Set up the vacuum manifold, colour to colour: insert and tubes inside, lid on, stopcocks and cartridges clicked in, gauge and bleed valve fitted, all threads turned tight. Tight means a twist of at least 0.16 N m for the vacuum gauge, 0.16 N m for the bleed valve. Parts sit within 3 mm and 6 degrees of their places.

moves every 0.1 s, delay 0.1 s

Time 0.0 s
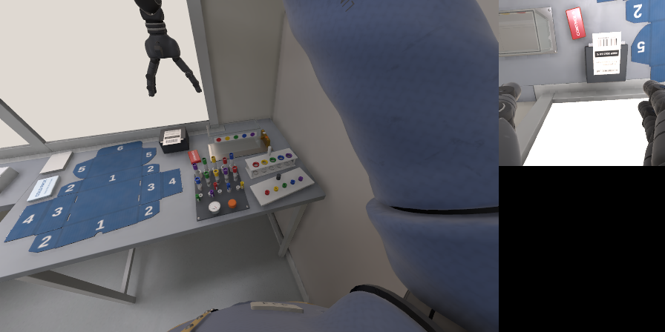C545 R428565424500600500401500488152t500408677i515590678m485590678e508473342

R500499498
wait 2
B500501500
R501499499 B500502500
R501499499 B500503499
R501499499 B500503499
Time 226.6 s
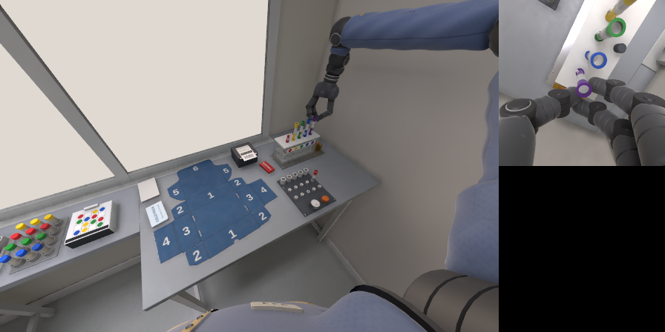C545 R591610444493600499423495564000t500488675i515517678m485498674e635506343

R499498498t500496500i500503500m500504500
R499491498t500491501i500509500m500520503
R499484498t500492501i500507500m500521503
R498478498t500494501i500503500m500517503
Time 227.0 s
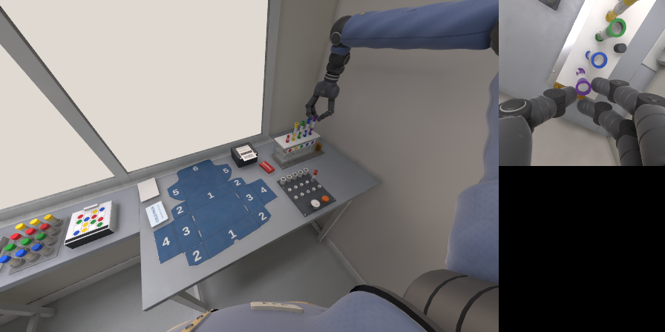C545 R591608444493600499423495564013t500481675i515523678m485509676e635506342

R497477499500499499500t500496501i500499500m500509502e490489502
R493481500499499496500e477482508
R487487502497500492500e461478515
R482493503496500490500e452482521
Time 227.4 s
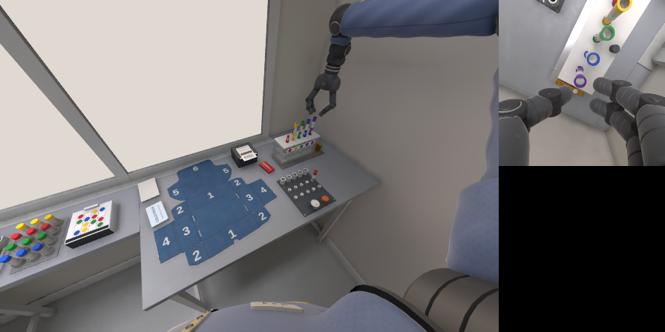C545 R589601445496600498422498563024t500476676i515523678m485522678e631500342

R482498504496500490500m500501500e450487522
R487501502497500492500e459491517
R493501500498500494500e471495512
Re484499508
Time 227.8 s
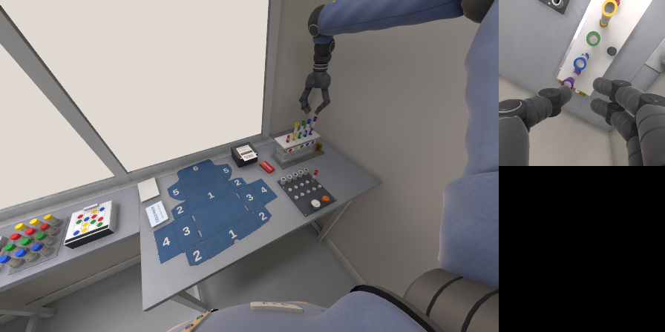C545 R585600446509599493423511563025t500476676i515523678m485523678e614492349

hold
R499499499
hold
hold
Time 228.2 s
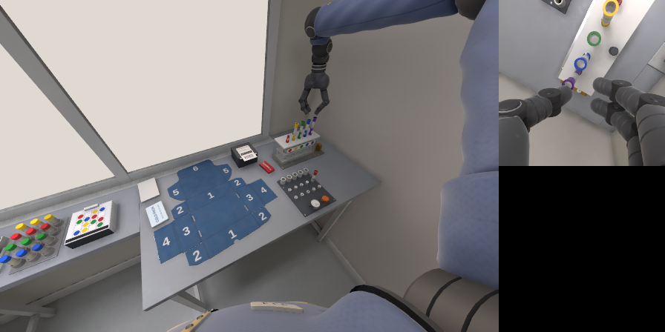C545 R584601446510599492423512563025t500476676i515523678m485523678e611491350

hold
R499502498
R500506497
R500507497
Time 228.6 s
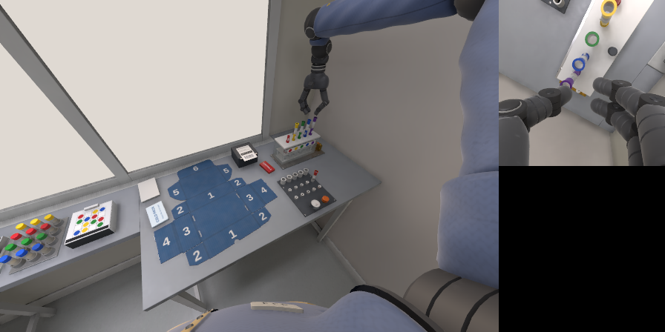C545 R584602446510599492423513563025t500476676i515523678m485523678e611492350

R500505498
R499503498
R498503498
R498503499
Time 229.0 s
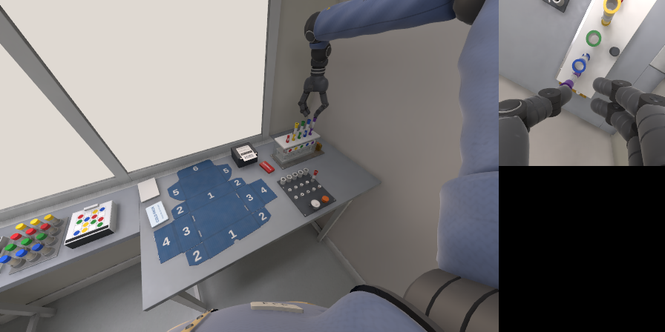C545 R584604446510599492423513563025t500476676i515523678m485523678e612493351

R498504500
R498510500t500500501
R498515500
R499516499
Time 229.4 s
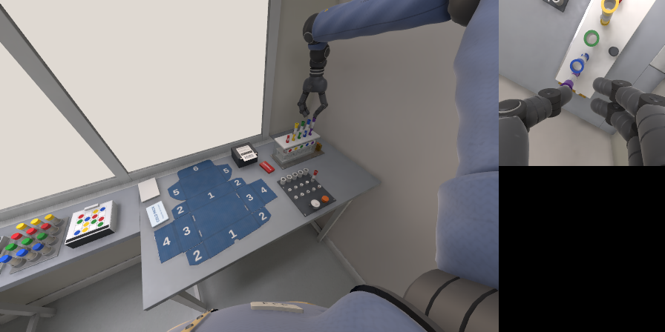C545 R584605447511599492423513563024t500476676i515523678m485523678e611494352

Rt500499502
R500504499t500499502
R499496499
R499486499e501495497
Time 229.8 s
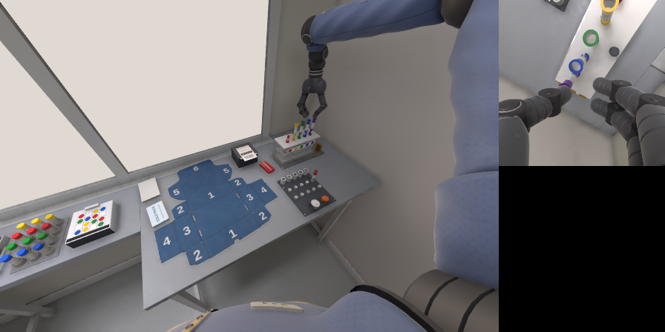C545 R584605448511599491423514563025t500475677i515523678m485523678e609495354

R499478498
R498479496
Rt500500499
hold
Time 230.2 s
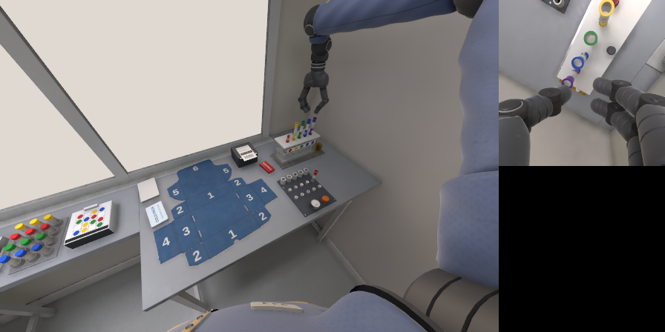C545 R583599447510599492423513563026t500475678i515523678m485523678e610491350

hold
hold
hold
R499492495500499500500t500502500i500499500m500499500
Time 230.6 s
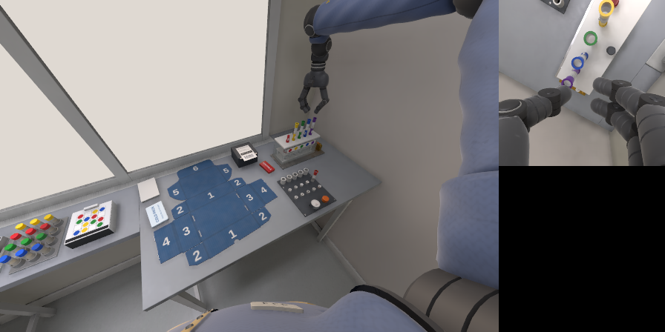C545 R584600447510599492423513563026t500475677i515523678m485523678e610491350

R499487490500496500500t500506498i500496499m500495499
R499490477501488501500t500502500i500499500m500498500
R499499464501480502500t500499500m500501500
R501510454501475502500e541497475
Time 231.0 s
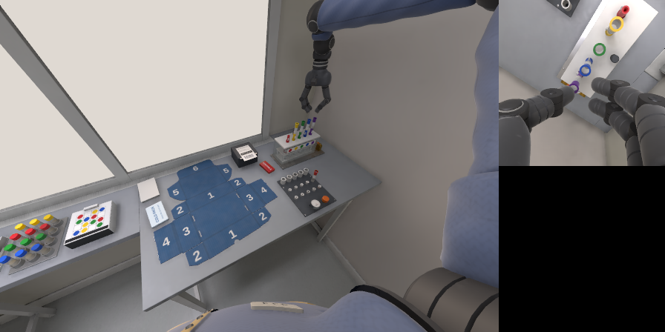C545 R584597441510599494416511553020t500478676i515521677m485520678e614488346

R501519451501473503500e541500475
R499525451500473503500e540506476
R498528452500474503500e537511479
R499530454500474503500e540523482
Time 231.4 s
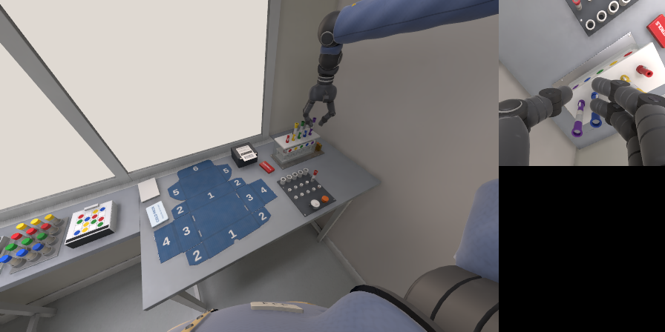C545 R583606421508600499402508518023t500476676i515522678m485522678e631487335

R500531454499474503500e542532484
R501533455499475503500e536531486
R500534456499476503500e533533487
R499534459499477503500e531538489
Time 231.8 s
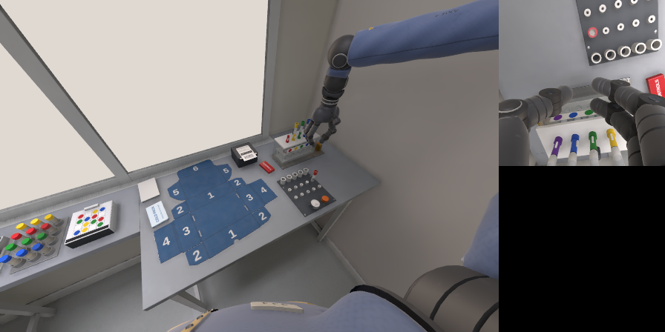C545 R583620403504600501402504480023t500476676i515522678m485522678e647497327

R499535462498479502500e526533490
R499532469499483502500e519528493
R499527476499488501500e518531495
R499519485499493501500e512525498
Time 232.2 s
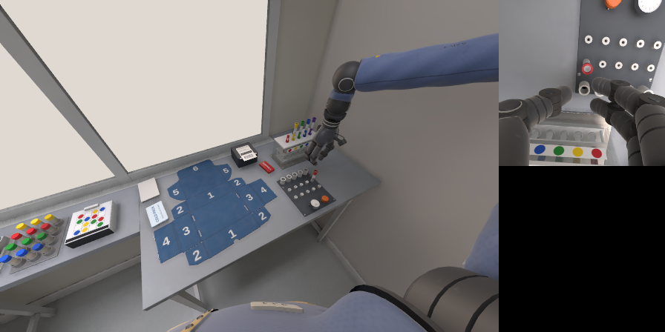C545 R582634389501600501411501454023t500476676i515522678m485522678e658509322

R500513492499496501500e507516499
R499505497
hold
hold
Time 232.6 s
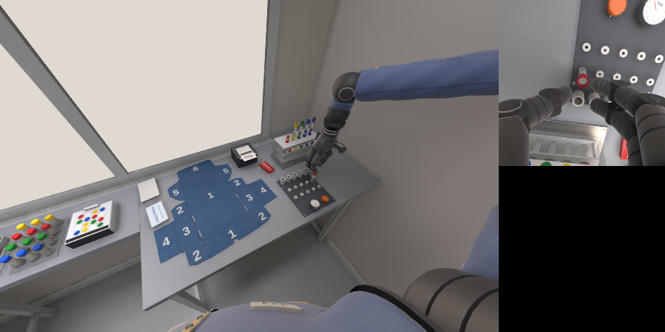C545 R582640386500600500414500449023t500476676i515522678m485522678e661516322

hold
R499503498
R499509498
R499515498
R499517499501500500500
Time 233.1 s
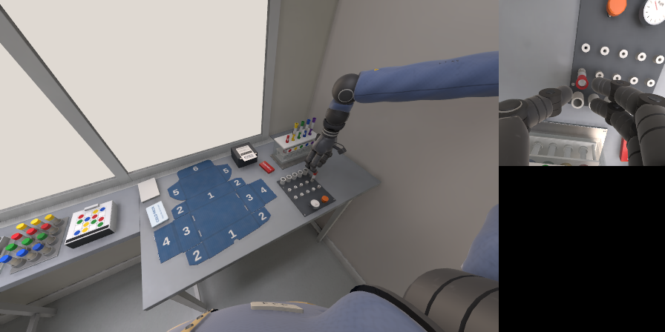C545 R582642385500600499414499449023t500476676i515522678m485522678e661517323

R499514499
R499509498e501511502
R499503498e501509501
Re501506500
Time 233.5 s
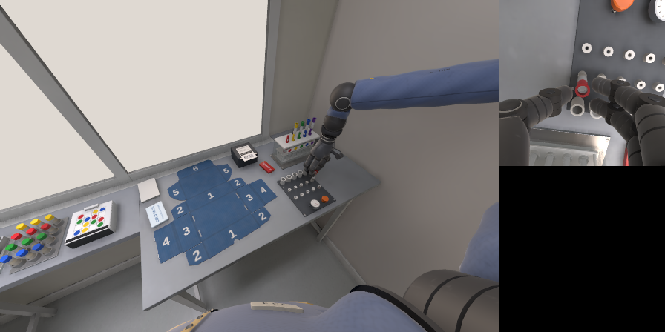C545 R582648385500600500414500449023t500476676i515522678m485522678e661520324

R499498499
hold
Rt500503500i500497500m500496500
Rt500504500i500496500m500495500
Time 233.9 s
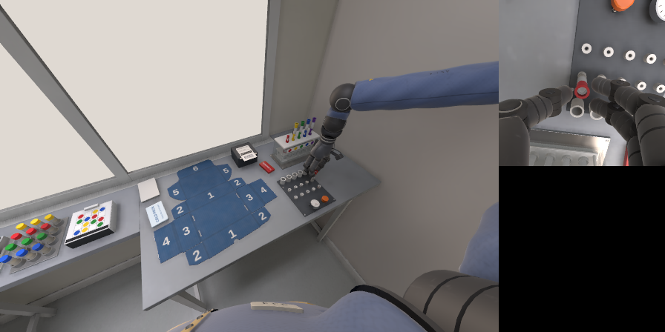C545 R582648385500600500414500449023t500476676i515522678m485522678e661521324

Rt500504500
Rt500504500i500496500m500495500
Rt500504500i500496500m500495500
Rt500504500i500496500m500495500
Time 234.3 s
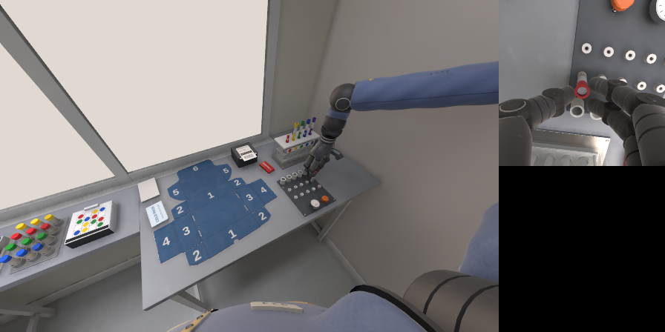C545 R582648385500600500414500449014t500481676i515518678m485517678e661521324

Rt500504500i500496500m500495500
Rt500499500i500501500m500495500
Rm500495500
Rt500501500i500499500m500499500
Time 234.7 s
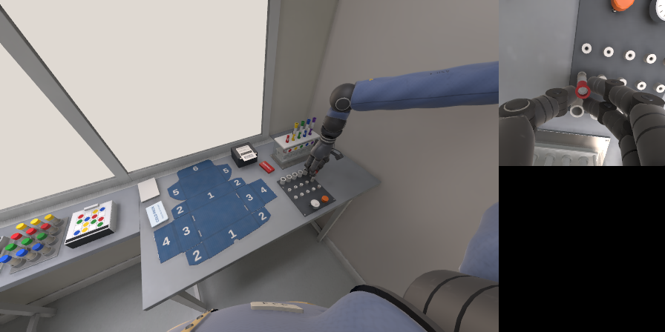C545 R582648385500600500414500449007t500484677i515516678m485511678e661521324

Rt500514495i500489496m500492496
Rt500525488i500480492m500484491
R499498499t500530483i500474488m500479488
R499492499t500526485i500472487m500485492
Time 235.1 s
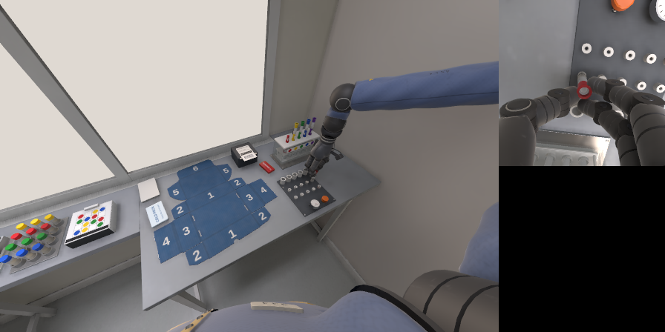C545 R582648385500600500414500449000t500488675i515516678m485502674e661521324

R498484500
R494474506500497500500i500471486
R489466513499494500500
R483460521499491500500
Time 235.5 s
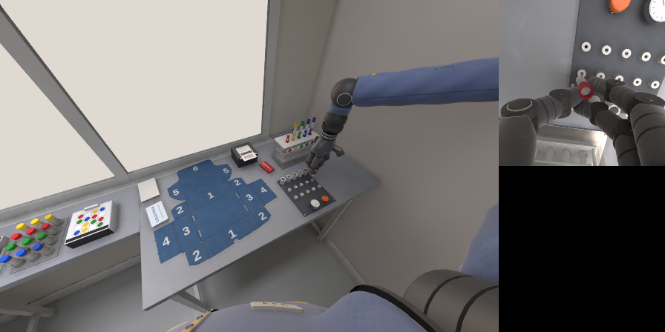C545 R581643387499600500415499448000t500490674i515516678m485499673e661519323

R479458526498489501500e477476515
R477458528498487501500e473475517
R477458529498487501500e471476518
R477461529498487501500e469478519
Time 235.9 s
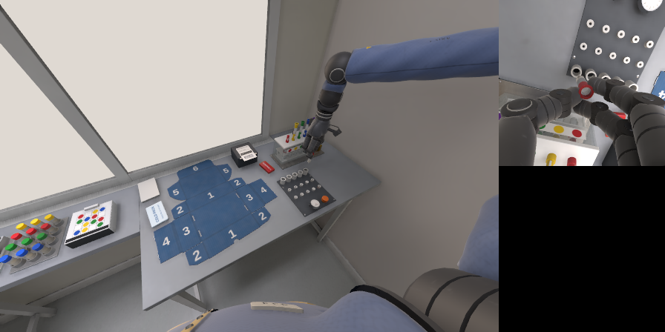C545 R574626397498600497424497435000t500490674i515516678m485499673e652509329

R476460531498487501500
R475462531498487501500
R474464532498486500500
R473468532498485500500e451473520
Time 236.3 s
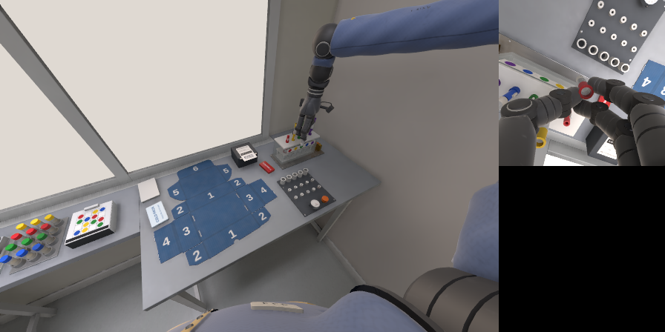C545 R565610411497600493438493422000t500490674i515516678m485499673e638499337

R474474532498486500500t500524487i500470485e446469518
R478486527499488500500e454481517
R482498521499491500500e466497517
R491508512499495500500
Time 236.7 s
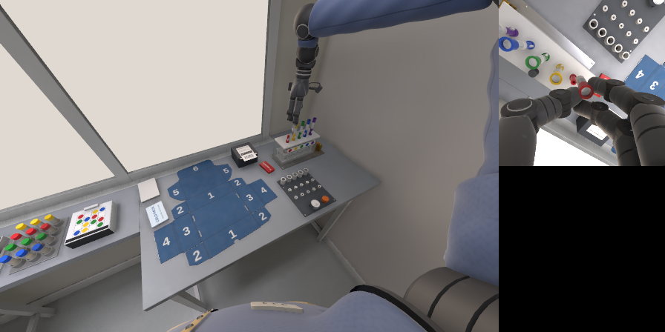C545 R555600424498599489455490412000t500490674i515516678m485499673e618488345

R497509505500498500500
R500505500
hold
R498498497501500500500
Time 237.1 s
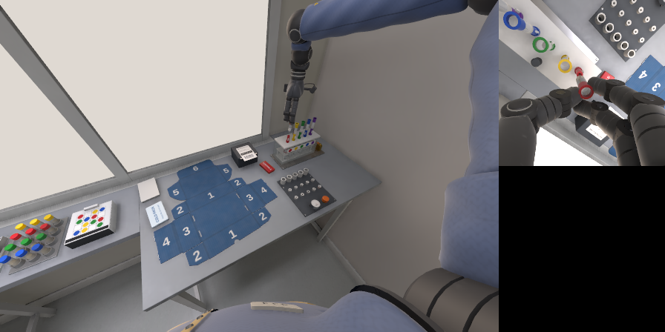C545 R553603428499599488459488410000t500490674i515516678m485499673e613490348

hold
hold
R500505500499500500500
R500510500497500501500
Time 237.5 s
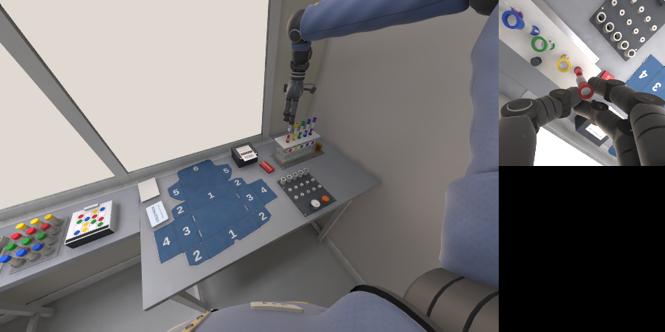C545 R553603428499599489459489409000t500490674i515516678m485499673e614490348

R500512499t500523488i500469484
R499509499
R499506498
R499504498
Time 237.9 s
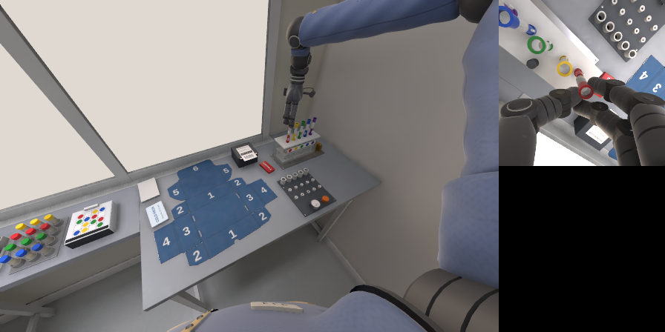C545 R553608428498599486459486410000t500490674i515516678m485499673e613493350

R499504498
hold
hold
hold
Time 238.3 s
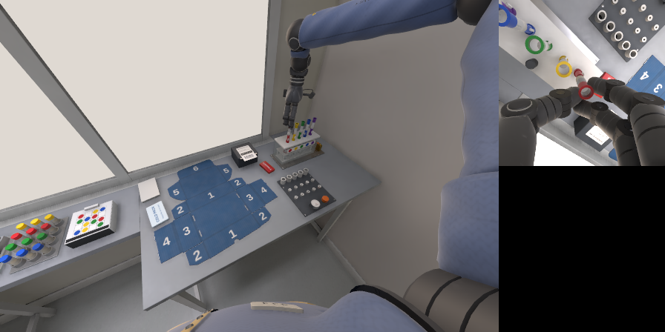C545 R553609428498599486459486410000t500490674i515516678m485499673e613493351

R499505497
R499507496
R500509497
R500510498
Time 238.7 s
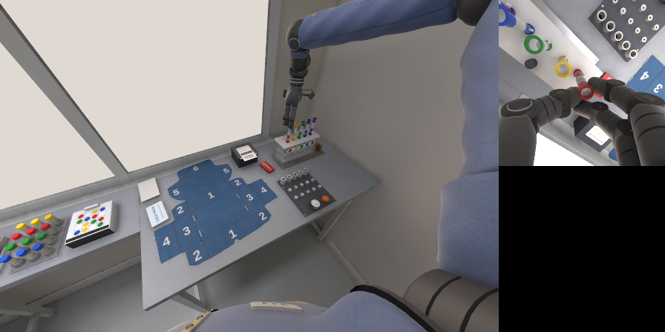C545 R553609428498599486459486410000t500490674i515516678m485499673e613494351

Rt500526485i500473488
hold
R500506498
R500504498
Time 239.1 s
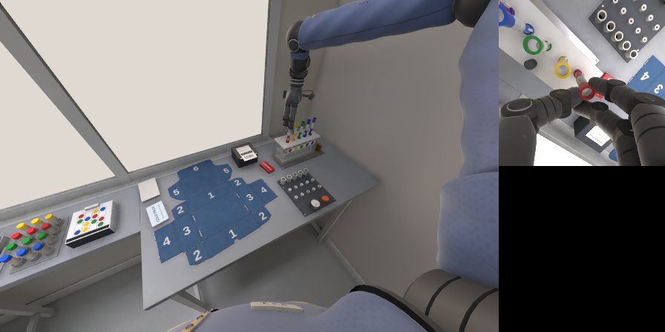C545 R553610428498599486459486410000t500491673i515517678m485499673e613494351

hold
R499504498
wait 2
R499502498t500513494i500485495m500494497
R499500498t500501500i500499500m500499500
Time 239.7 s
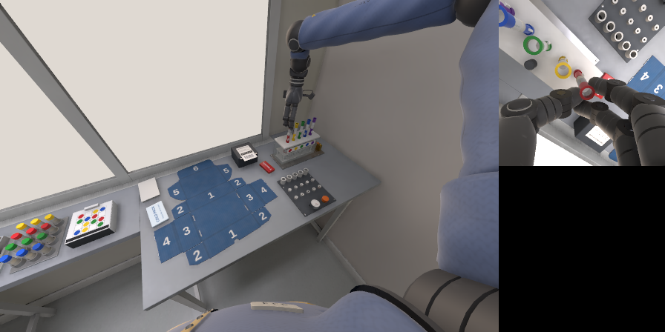C545 R553610428498599486459486410000t500491673i515517678m485499673e613494351

R499500498t500499500i500501500m500501500
R499500497t500498500i500502500m500502500
R498500496t500497500i500503500m500504500
R498499496t500492501i500507500m500514502
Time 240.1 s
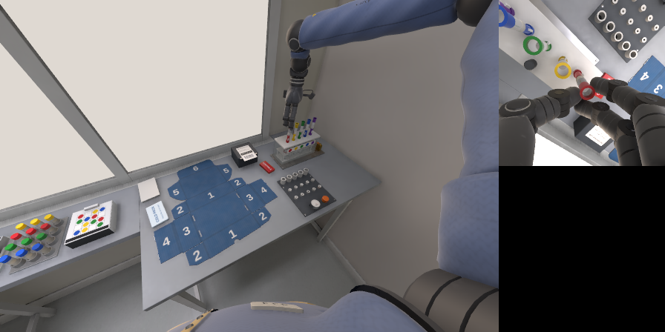C545 R553610427498599486459486410000t500488674i515520679m485501673e614494350

R498493497t500491501i500507499m500517503
R498486498t500492502i500503500m500516504e494492499
R498481498t500494502i500498500m500510503e493490498
R498479498m500506502e495492498
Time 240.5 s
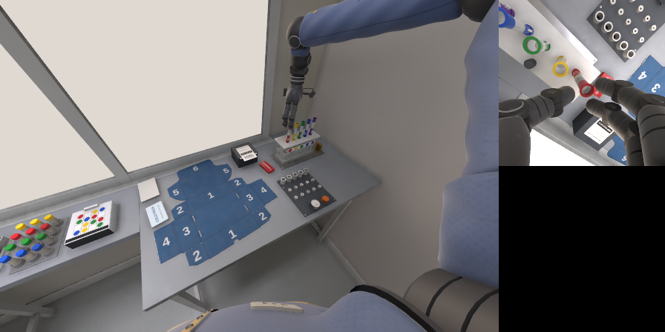C545 R553607427498599486459486410021t500479676i515526678m485518677e613492349

R499484496502500499500
R500490493506500498500
R499493489510500497500m500501500
R498493486512500497500
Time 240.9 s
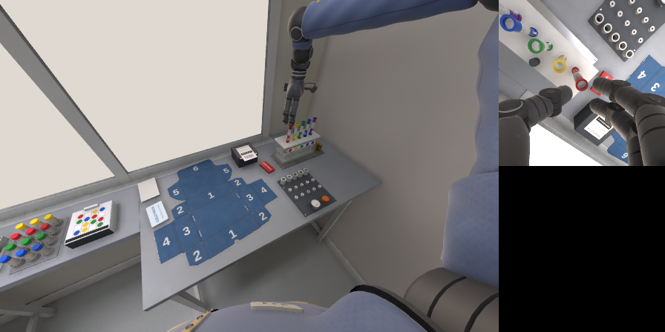C545 R553601425500600492459492409024t500476677i515523678m485522678e615488346

R496495486512500497500
R497498488510500497500
R497500491507500498500
R498501494505500499500
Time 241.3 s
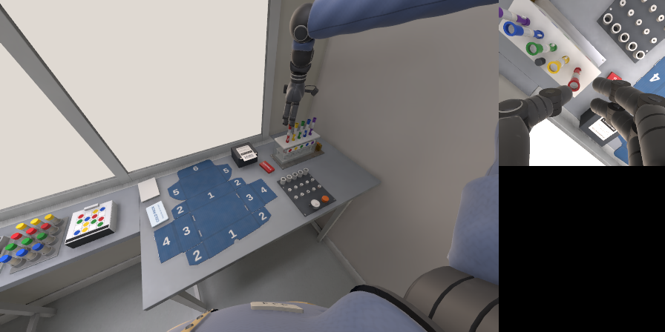C545 R552600421505600508459509409024t500476677i515523678m485523678e622486341

hold
hold
hold
hold
hold
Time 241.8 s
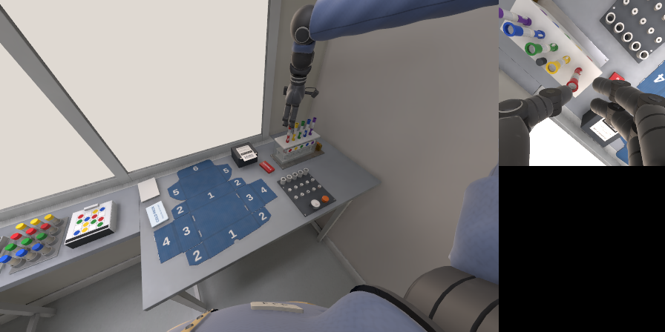C545 R552601420505599511459512410024t500476677i515523678m485523678e624486339

hold
R499499498
hold
R499498498
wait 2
R498503496
R497506493
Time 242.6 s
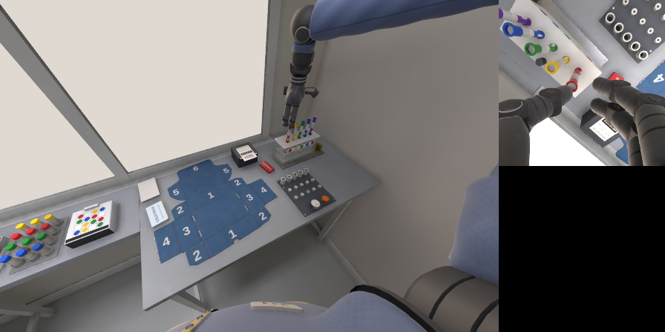C545 R552601420505599511459512410024t500476677i515523678m485523678e624486339

R497507494
R498505498
R499505500
R500506501
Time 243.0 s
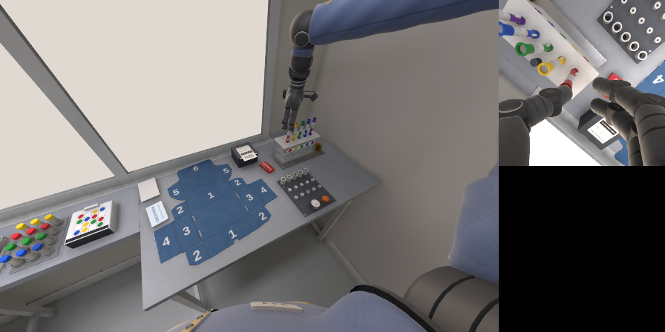C545 R551604419505599511459512409024t500476677i515523678m485523678e625487340

R500510501t500499500
R501515501e498507506
R501516500t500496502e498508506
R500513500499500500500
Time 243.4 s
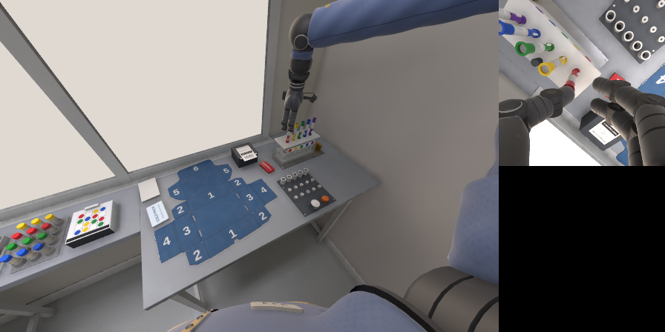C545 R551605420505599512459513410020t500480674i515523678m485523678e624488342

R500506499t500491505
R500495498t500490505
R499485497t500492504
R499477497
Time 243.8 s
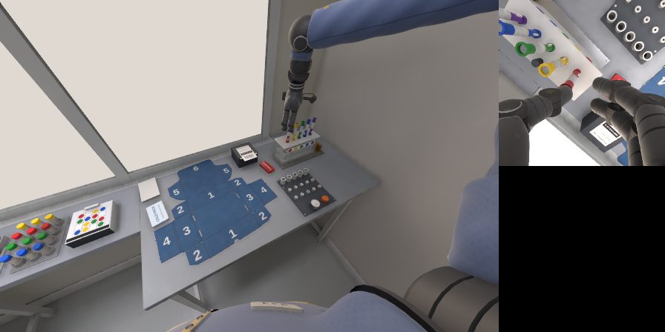C545 R552605420506599512459513410026t500475677i515523678m485523678e624488341

R498480496t500502499
Rt500504498
hold
Rt500502499
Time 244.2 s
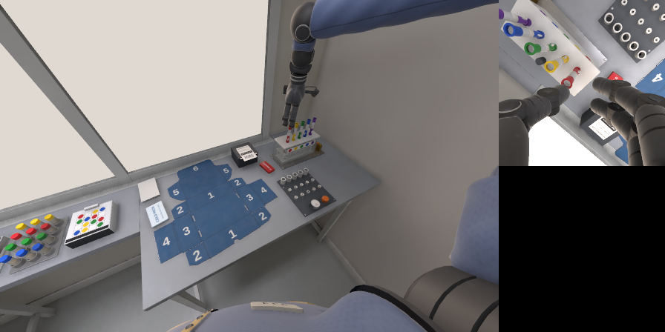C545 R551599419505599511459512410027t500473677i515523678m485523678e625485339

hold
hold
R501499492500496500500t500492500i500509500m500509500
R504501485500492500500t500488500i500512500m500512500
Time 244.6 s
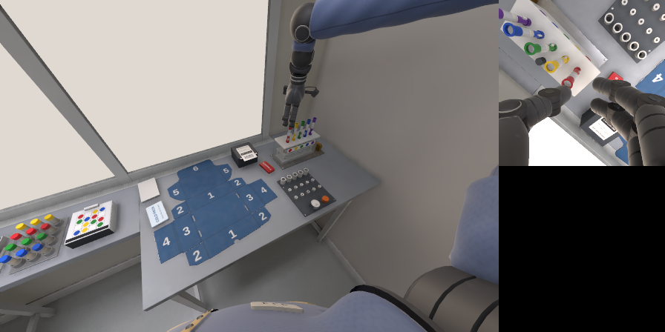C545 R551600419505599511459512410025t500475677i515523678m485523678e624485339

R508509474499487500500t500490500e519504489
R511517465498482500500e525508487
R513522459498478501500e531513485
R513525456497477501500m500501500e534519485
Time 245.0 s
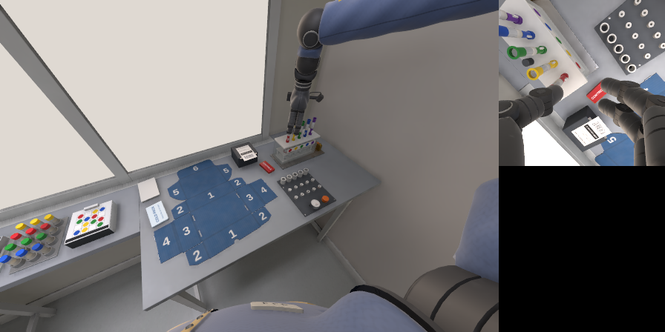C545 R554604410503599510476511403048t500464677i515534678m485534678e632486334

R514528454497476500500e538532488
R513529455497476500500e536535489
R514529456498477500500e531528487
R513529457498477499500e526521486
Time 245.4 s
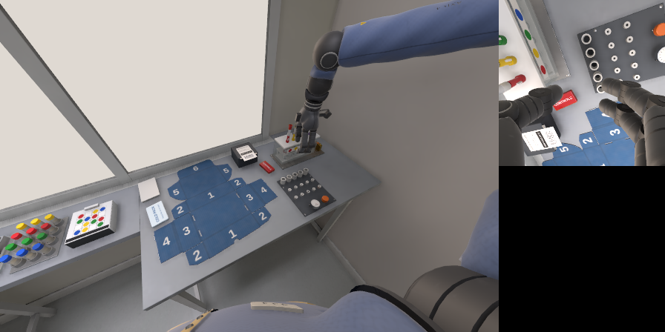C545 R560616391499600508511508401049t500463677i515535678m485535678e646497328

R513529456497477499500e523520487
R513530456497477499500e526530488
R513529457497477499500e527537489
R514531457497478499500e524533488
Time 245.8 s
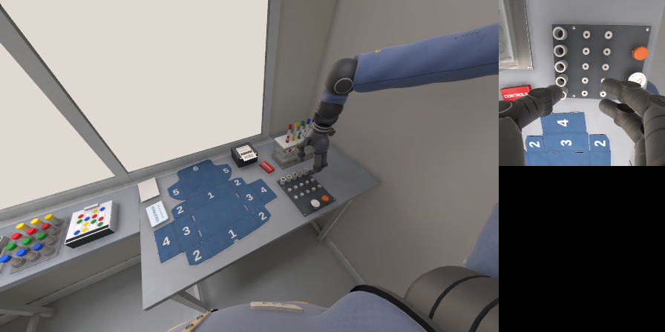C545 R565628373498600504543505410049t500463677i515535678m485535678e656506323

R513530459498478499500
R511528461499479498500
R509525466499482498500
R507521473498486499500
